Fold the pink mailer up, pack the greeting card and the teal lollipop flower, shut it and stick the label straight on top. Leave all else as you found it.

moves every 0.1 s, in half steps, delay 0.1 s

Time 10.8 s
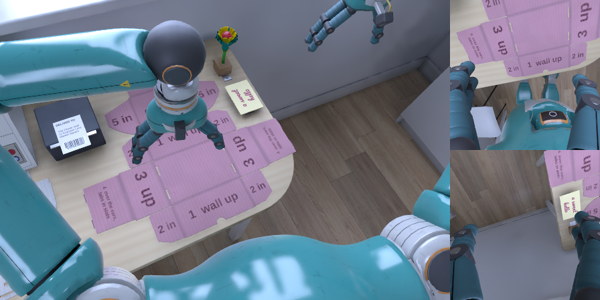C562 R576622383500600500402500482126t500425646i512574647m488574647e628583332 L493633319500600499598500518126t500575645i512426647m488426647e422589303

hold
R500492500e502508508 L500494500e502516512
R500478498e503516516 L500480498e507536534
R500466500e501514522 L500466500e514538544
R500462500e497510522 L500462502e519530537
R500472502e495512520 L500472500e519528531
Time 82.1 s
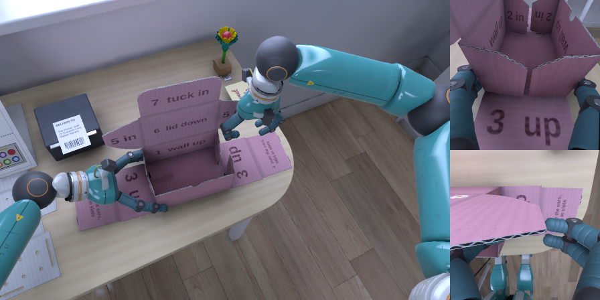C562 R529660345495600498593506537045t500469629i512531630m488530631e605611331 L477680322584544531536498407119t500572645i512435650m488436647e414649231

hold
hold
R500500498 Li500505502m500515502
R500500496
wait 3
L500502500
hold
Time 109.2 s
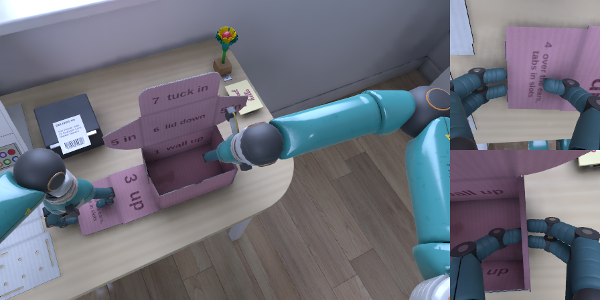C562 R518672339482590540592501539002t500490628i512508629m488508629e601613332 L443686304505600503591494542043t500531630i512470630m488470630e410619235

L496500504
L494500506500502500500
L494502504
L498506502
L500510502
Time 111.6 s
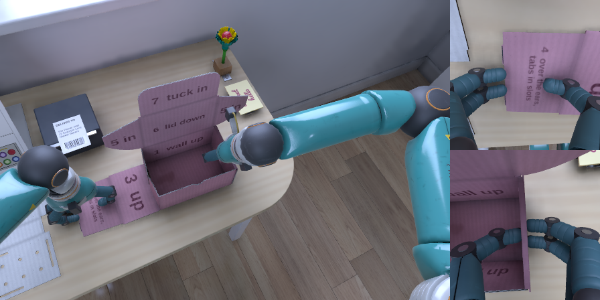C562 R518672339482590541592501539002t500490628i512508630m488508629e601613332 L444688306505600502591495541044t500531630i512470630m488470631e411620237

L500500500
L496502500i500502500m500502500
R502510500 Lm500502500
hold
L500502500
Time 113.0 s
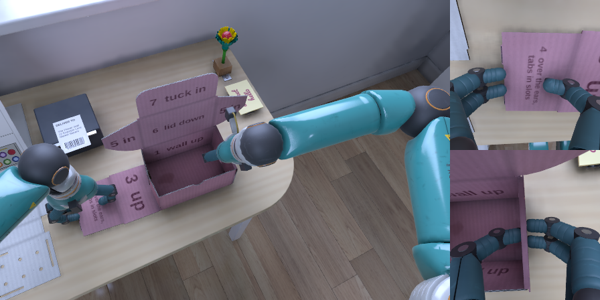C562 R518672339482590541592500539002t500490628i512508630m488508629e601613332 L444686306505600502591495541044t500531630i512469631m488469631e411619237

L514460507m500502499
R502512500 L522456511i500502499
L529456513m500503499
L535460517
L543466520i500503499m500504499
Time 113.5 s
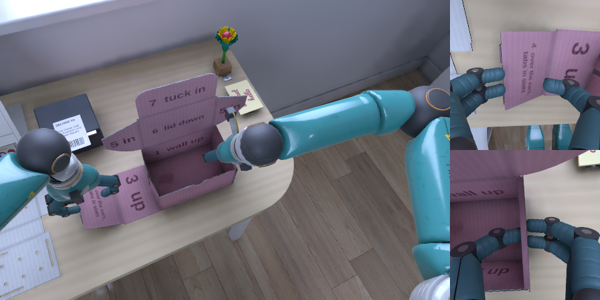C562 R518672339482590541592500539002t500490628i512508630m488508629e601613332 L448675308505600502591495541045t500531630i512468631m488468631e412616240

L549472522m500505499
L551480524i500503499
L531484515i500503500
L502482502
L490484496i500499501m500500501
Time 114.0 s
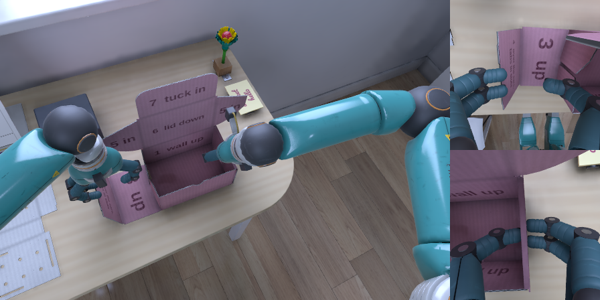C562 R518672339482590541592500539002t500490628i512508630m488508629e601613332 L458668312505600502591495541042t500531630i512471629m488472630e417614248

Lm500498501
hold
Lm500498500
L496502500
L455526484506500488500
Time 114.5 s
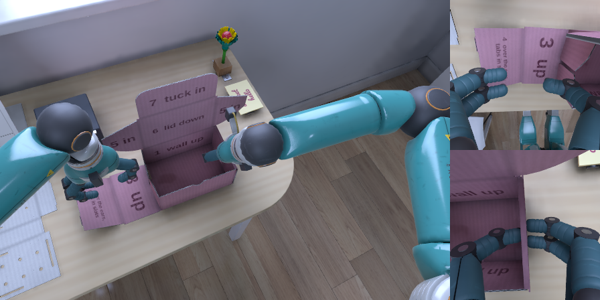C562 R518672339482590541592500539002t500490628i512508630m488508629e601613332 L457666312505600502591495541043t500531630i512471630m488471631e416613247

L405556462513500471500e444520386
R502510500 L406566459517500463500e449522380
L447556478517500461500e471524415
L488546498515500467500
L508542508511500476500
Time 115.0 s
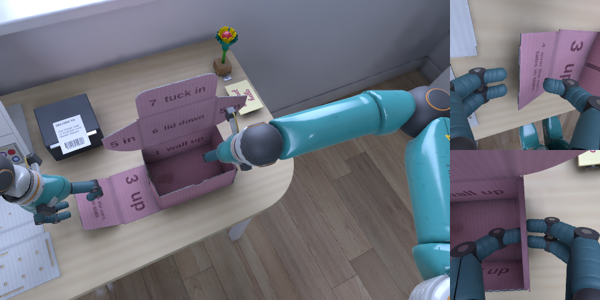C562 R518672339482590541592500539002t500490628i512508630m488508629e601613332 L441679305532594514585465539043t500531630i512471630m488470630e407618226

R502512500 L529528513507500486500
L545510520
L551468520506500502500
L551426516514500503500
L563398518522500501500
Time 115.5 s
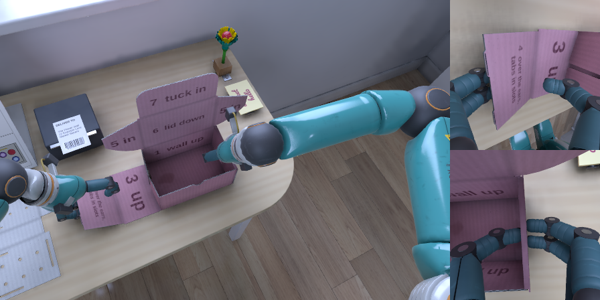C562 R518672339482590541592500539002t500490628i512508630m488508629e601613332 L451678309539590521582456535043t500531630i512471630m488470630e407622226

R502510500 L585392525528502499500
L605410534530504493500e509476528
L614436540528506487500e516496545
L612470544521506483500e522518559
R502512500 L608502544515504483500e526534563
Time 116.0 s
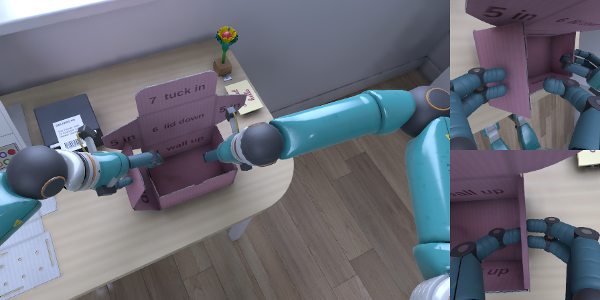C562 R518672339482590541592500539002t500490628i512508630m488508629e601613332 L477655318545580541580444521044t500531630i512470631m488470630e409616232

L583518535508502490500e524528553
L549520520504502494500
L478496493502502492500m500500501
L409464463501502486500
R502510500 L358462443495504480500m500499501
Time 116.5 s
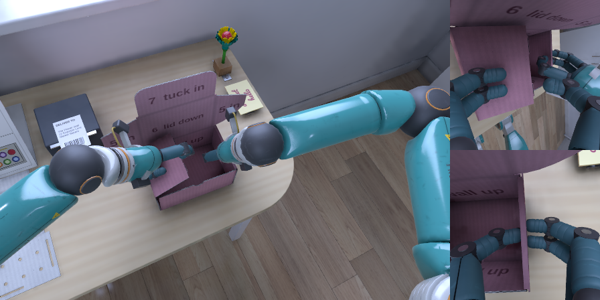C562 R518672339482590541592500539002t500489628i512508630m488508629e601613332 L487655322553573544575436516043t500531630i512470631m488471630e412621240

L336478438487504474500
L334506444479504473500
L346532450475502475500e492504446
L387570462483502481500e497520468
Rt500511494i500490494 L431600477494502488500e499538482
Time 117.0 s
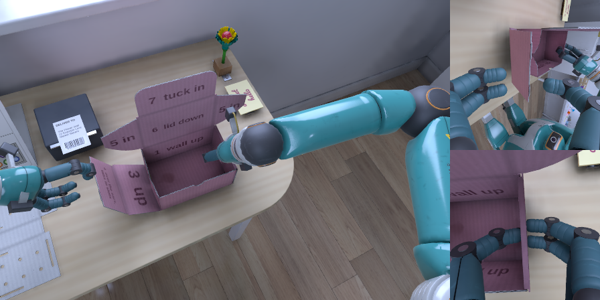C562 R518672339482590541592500539002t500490628i512508630m488508629e601612332 L446655307569564533559424525044t500531630i512470631m488470631e405619214

R504512502 L474610491498500494500e502550496
L502594504500500498500e504544504
L510560506e502524510
R502510500 L506524504
hold
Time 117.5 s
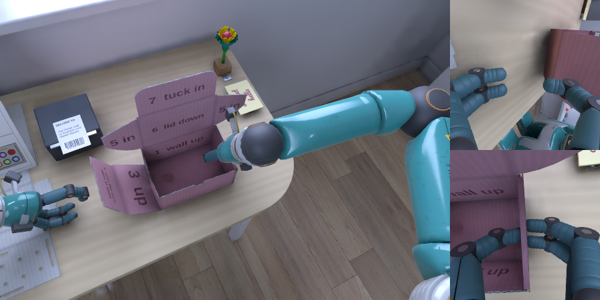C562 R518672339482590541592500539002t500489628i512508630m488508629e601613332 L442678305572562532556421525044t500531630i512470631m488470631e405629213

hold
hold
hold
R502512500 L518504507
L539506517
L557504526
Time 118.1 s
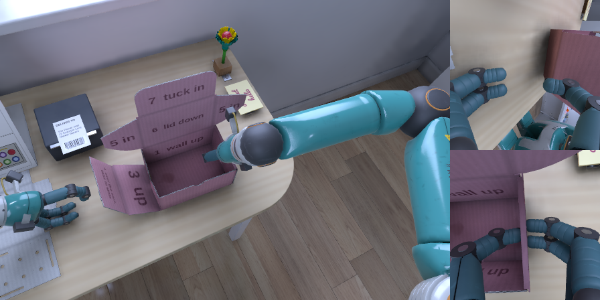C562 R518672339482590541592500539002t500489628i512508630m488508629e601613332 L444678306572562532556421525044t500531630i512470631m488470631e405629214

L567494530502500500500
L577478529508500500500
L581466529516500499500
L583460525524500507500
R502510500 L581462521525500515500
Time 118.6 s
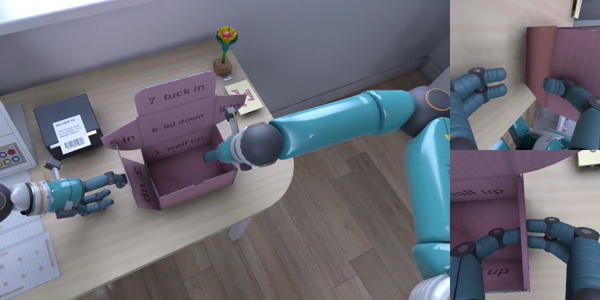C562 R518672339482590541592500539002t500489628i512508630m488508629e601613332 L462674313572560536556420520044t500531630i512470631m488470631e406632220

L573472519517496525500
L563484518505494536500
L549498516492490546500
L533512517480484555500t500501500
R502512500 L517518515474480561500
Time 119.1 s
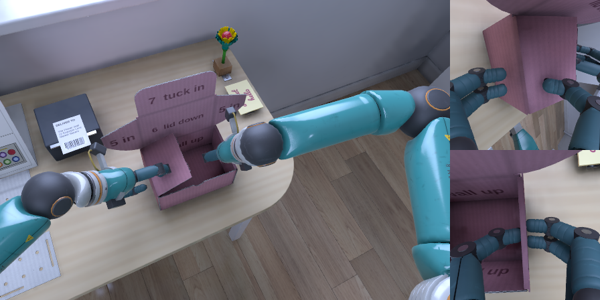C562 R518672339483590541592500539002t500489628i512508630m488508629e601613332 L480668319552574544576437515043t500530629i512470631m488470631e409623231

L508520512470478563500t500501501e562458612
L502522510470478563500t500501501e576458611
L500520508474482559500e580470599
L500514504485490537500
L498506502495496514500
